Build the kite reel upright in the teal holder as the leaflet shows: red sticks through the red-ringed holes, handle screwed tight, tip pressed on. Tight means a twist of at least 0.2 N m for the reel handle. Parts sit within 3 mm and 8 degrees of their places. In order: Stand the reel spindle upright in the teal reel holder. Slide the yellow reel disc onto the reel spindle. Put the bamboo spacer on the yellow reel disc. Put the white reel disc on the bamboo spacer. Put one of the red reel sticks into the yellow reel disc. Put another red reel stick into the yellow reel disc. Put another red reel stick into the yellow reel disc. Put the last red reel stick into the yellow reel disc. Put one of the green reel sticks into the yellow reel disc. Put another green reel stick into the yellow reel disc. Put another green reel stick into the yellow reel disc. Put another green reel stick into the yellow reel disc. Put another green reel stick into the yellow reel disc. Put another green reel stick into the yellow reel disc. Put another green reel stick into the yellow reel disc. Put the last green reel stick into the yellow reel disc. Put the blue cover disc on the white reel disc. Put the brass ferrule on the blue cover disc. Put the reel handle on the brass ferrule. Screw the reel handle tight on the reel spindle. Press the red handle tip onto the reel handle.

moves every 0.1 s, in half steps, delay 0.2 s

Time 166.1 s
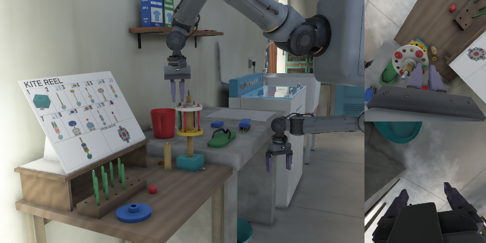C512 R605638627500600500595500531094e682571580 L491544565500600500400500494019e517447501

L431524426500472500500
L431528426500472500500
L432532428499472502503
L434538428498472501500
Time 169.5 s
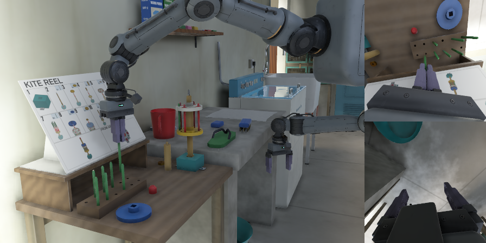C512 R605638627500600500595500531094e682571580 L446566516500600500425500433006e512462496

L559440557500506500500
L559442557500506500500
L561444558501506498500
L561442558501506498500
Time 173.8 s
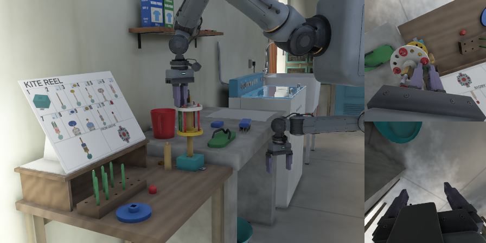C512 R605638627500600500595500531094e682571580 L494547562500600499415499448017e519446499

L449532428501506498500
L443540420500506500500
L441542418500506500503
L441542418500506500500
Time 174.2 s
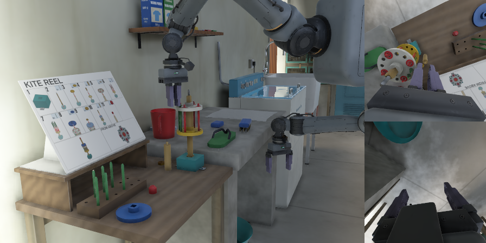C512 R605638627500600500595500531094e682571580 L487548552500600499413500450017e522444496

L441542420501506502506
L441542420501506502500
L441544420500506500500
L443544420500506500500
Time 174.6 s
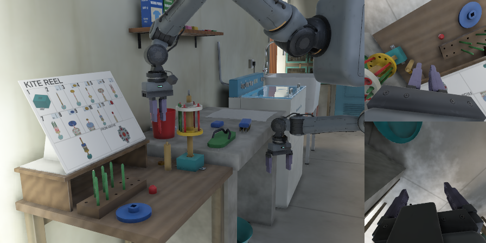C512 R605638627500600500595500531094e682571580 L474557534500600500411500454023e522447493

L443542420499506502503
L441542420499506502500
L444542423500506500500
L447542428500506500500
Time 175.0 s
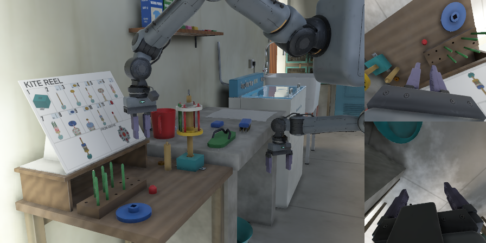C512 R605638627500600500595500531094e682571580 L463566519500600500409500458026e519452493

L461544446
L481546472
L494542492
L498530499
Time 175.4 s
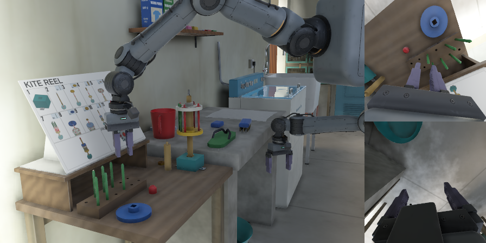C512 R605638627500600500595500531094e682571580 L450576501501600500408501462026e513462494

L499516502
L499506502
hold
hold
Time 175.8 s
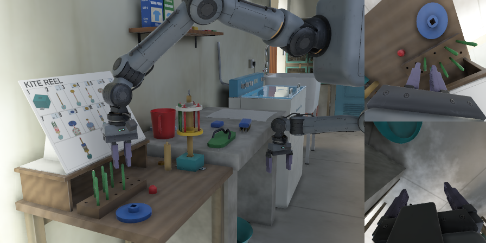C512 R605638627500600500595500531094e682571580 L449583500500600500408500462026e511466495

hold
hold
L500500500500500500474
hold
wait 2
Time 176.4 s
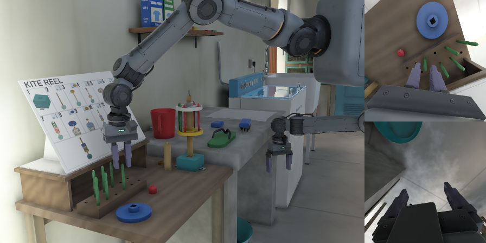C512 R605638627500600500595500531094e682571580 L449584500500600500408500462026e511467495

hold
hold
L500494500
L500472500
L500448500
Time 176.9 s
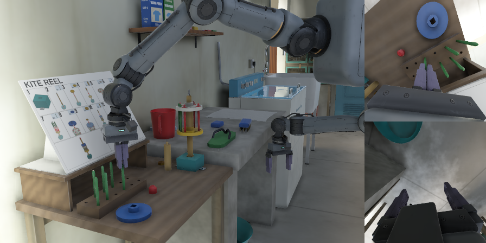C512 R605638627500600500595500531094e682571580 L449584500500600500408500462006e511467495

L500430500e518450501
L505422503
L523426521
L547436542500498500500
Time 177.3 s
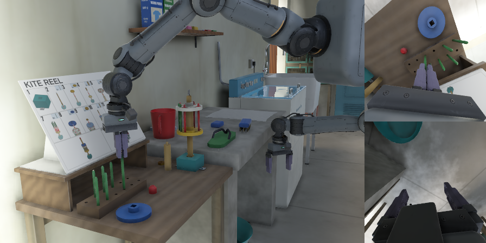C512 R605638627500600500595500531094e682571580 L449573500500600500408500462006e514460495

L560440553500496500500
L563442558501496498500
L563442558501496498500
L563442558501496498500
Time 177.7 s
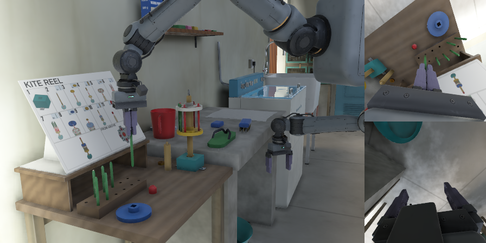C512 R605638627500600500595500531094e682571580 L458558508499600500408499460006e522447492

L563442558501496498500
L565442559501494498500
L564442561e531486477
L564442561501496498500e519512462
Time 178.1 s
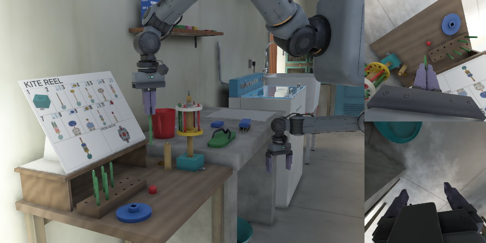C512 R605638627500600500595500531094e682571580 L472545521499600500409499458006e531437490

L563440558501496498500e507526458
L563440558501496498500e506514477
L562442562501494498500e509494496
L561446564
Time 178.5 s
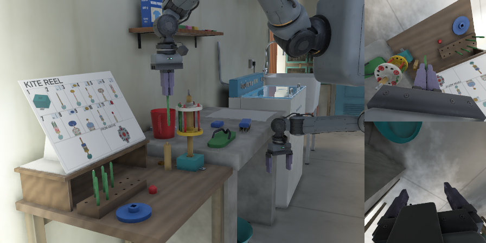C512 R605638627500600500595500531094e682571580 L486532534499600500411499455006e536437483

L560454570501496498500
L554466577502496499500
L545480587502494499500
L540492591501494498500e469484560
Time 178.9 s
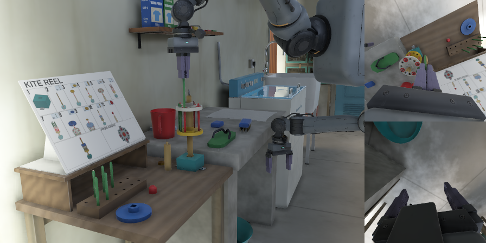C512 R605638627500600500595500531094e682571580 L499520548499600499412499452006e538435485

L534502588501496498500e474482566
L527510576
L515518543502498499500
L505522514
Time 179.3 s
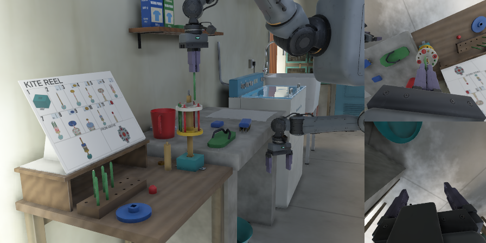C512 R605638627500600500595500531094e682571580 L508518566500600499414499448006e532432496

hold
L500504500
hold
hold
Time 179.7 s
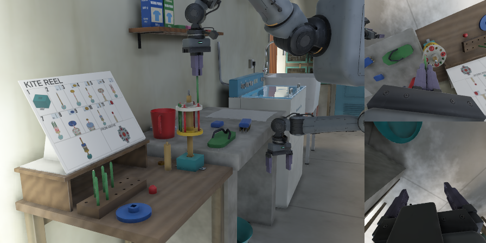C512 R605638627500600500595500531094e682571580 L511521572500600500415500448006e528434500

L498504499499500502500
L498510499
L500516500500498500500
L500526500
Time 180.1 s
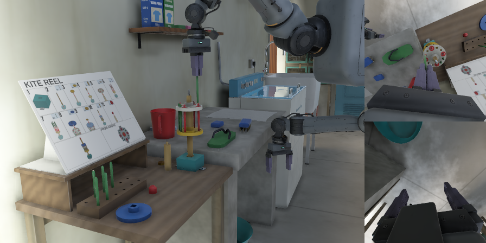C512 R605638627500600500595500531094e682571580 L510522572500600500415500448006e528434501

L500546500
L500568500
L500578500
L500576500
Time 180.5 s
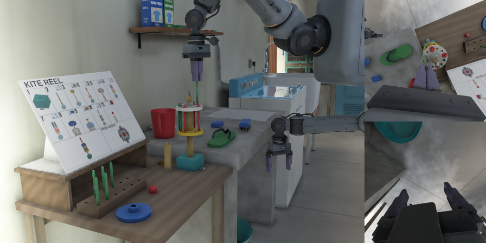C512 R605638627500600500595500531094e682571580 L510528572500600500415500447006e525437501

L500560500e478522513
L500544500
L500528500
L500516500
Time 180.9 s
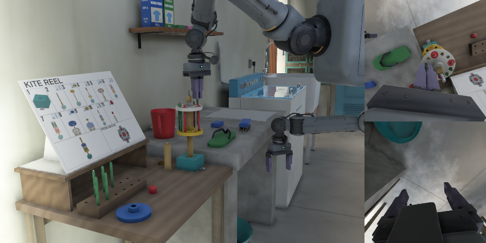C512 R605638627500600500595500531094e682571580 L510544572500600500415500447006e518444504

hold
hold
hold
L500500500500500500510
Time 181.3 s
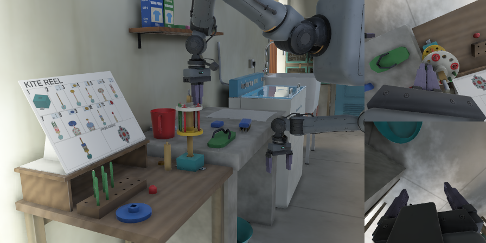C512 R605638627500600500595500531094e682571580 L510548572500600500415500447006e517446505

hold
hold
hold
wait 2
L500488500
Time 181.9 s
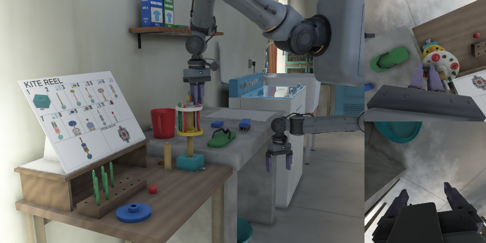C512 R605638627500600500595500531094e682571580 L510548572500600500415500447016e517446505

L500468500
L498444499
L494422498
L476426489500496500500
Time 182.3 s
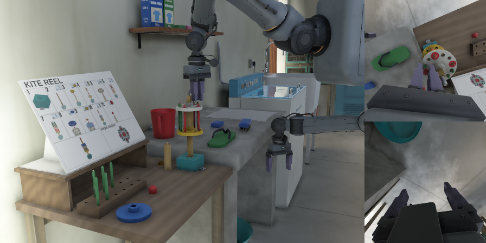C512 R605638627500600500595500531094e682571580 L510543572500600500415500447016e518444504

L448454478500492500500
L424482465500488500500e515490490
L412498458500486500500e508496494
L411510453500486500500e499504496
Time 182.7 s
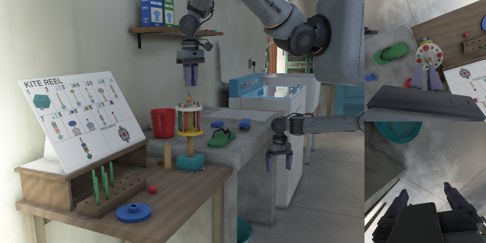C512 R605638627500600500595500531094e682571580 L502531569500600501418500443016e524439500

L419522447500486500500
L429536441499484502503
L439546436499486502500
L442552432498486501500
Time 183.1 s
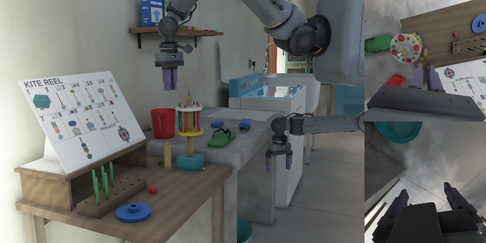C512 R605638627500600500595500531094e682571580 L484534558500600501424501435016e524439499

L442554432500486500500
L443556433500486500500
L444554431499486502500
L444554431499486502503
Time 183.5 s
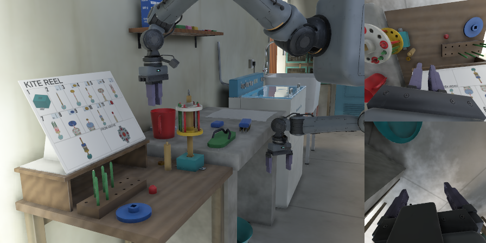C512 R605638627500600500595500531094e682571580 L471545543500600501432501427019e522445496

L444554431499486502500
L443554433500486500500
L442554432500486500500
L442554432499488502500
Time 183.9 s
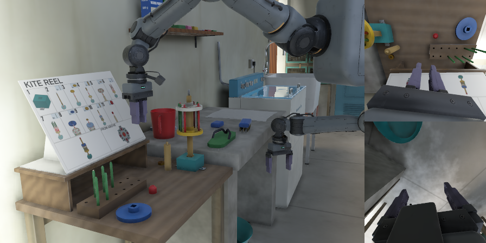C512 R605638627500600500595500531094e682571580 L458557528500600500440500420022e518451494

L443554433498488501500
L447554436498486501503
L452554441499488502500
L464552457500492500500
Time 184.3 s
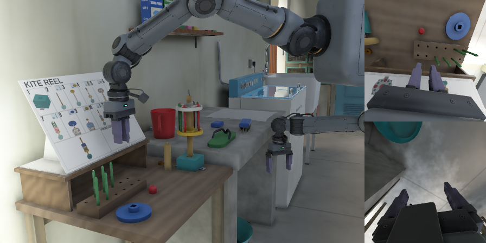C512 R605638627500600500595500531094e682571580 L446569513500600500449500414022e512462497

L481548478500496500500
L495540495
L499528502
L500516500
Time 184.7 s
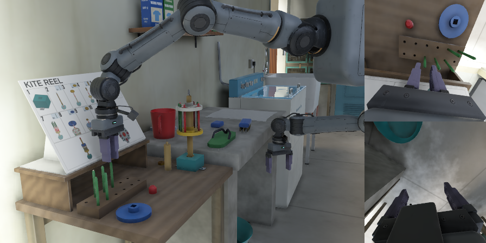C512 R605638627500600500595500531094e682571580 L439580505501600500453500412025e508473500

hold
hold
hold
hold
hold
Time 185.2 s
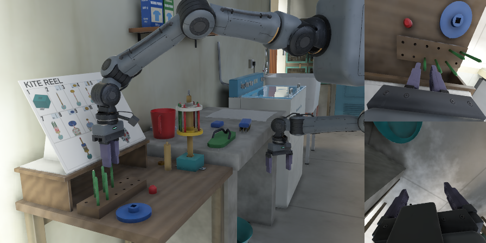C512 R605638627500600500595500531094e682571580 L439583505500600500453500412025e507476500

L500500500500500500474
hold
hold
hold
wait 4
